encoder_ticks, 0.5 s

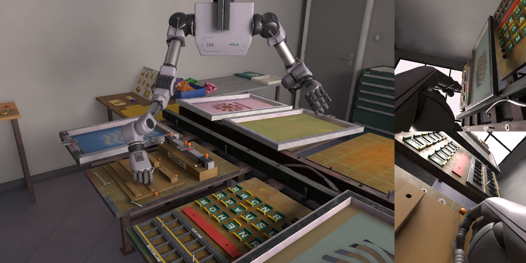R joints 34 8 43 34 -50 -50, 620 -289 13, 0 0 -100, 86 51 0, 4, tips 16 32 108, 22 58 109, 5 44 73, -11 40 65, -27 38 58. L joints -24 35 132 -11 -51 4, 427 413 282, 42 53 -74, -90 36 -26, 96, tips 15 12 123, 26 -105 124, 5 -106 125, -16 -106 122, -40 -102 103. Torso joints 707. Base. Camera 1685 23 668, -93 -9 -36, -9 100 0
2435,2134,2538,2439,1484,1484,4,16,32,108,22,58,109,5,44,73,-11,40,65,-27,38,58,1776,2446,3552,1928,1463,2091,96,15,12,123,26,-105,124,5,-106,125,-16,-106,122,-40,-102,103,707,0,0,2048

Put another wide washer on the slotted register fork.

2411,2135,2611,2419,1443,1521,0,16,36,107,22,54,107,5,44,67,-11,40,59,-27,38,55,1776,2446,3552,1928,1463,2091,96,15,12,123,26,-105,124,5,-106,125,-16,-106,122,-40,-102,103,707,0,0,2048
